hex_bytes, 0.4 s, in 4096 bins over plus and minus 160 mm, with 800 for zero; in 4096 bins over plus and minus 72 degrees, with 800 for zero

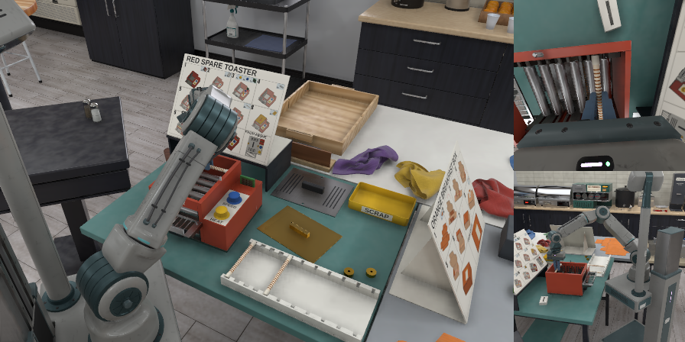R -153 759 1108, 1 100 0, 45 0 89, 9. Base. Camera 913, 0 58 82, 100 0 0

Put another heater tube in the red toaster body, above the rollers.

8018068B28018007FBC7B800800800
